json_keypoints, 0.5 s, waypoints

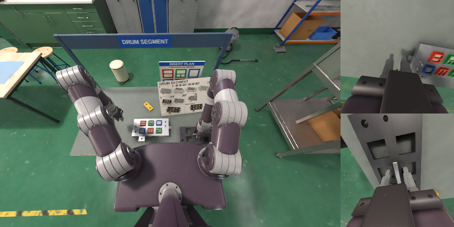R 288 -218 50, 0 0 -100, 100 -3 0, 34. L 400 374 107, 0 -1 -100, -1 -100 1, 22. Base. Camera 9 -1 889, 48 -1 -88, -2 -100 0
{"right": {"points": [288.6, -217.9, 170.1, 261.4, -217.3, 50.2, 315.0, -218.7, 50.0]}, "left": {"points": [400.1, 375.2, 227.2, 400.2, 353.3, 107.3, 400.5, 395.7, 107.1]}, "base": [0.0, 0.0, 0.000]}

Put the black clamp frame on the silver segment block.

{"right": {"points": [288.4, -217.6, 168.9, 278.3, -217.3, 48.9, 298.3, -218.0, 48.8]}, "left": {"points": [400.2, 375.5, 226.9, 400.0, 353.9, 107.0, 400.5, 396.3, 106.9]}, "base": [-0.1, -0.1, 0.000]}
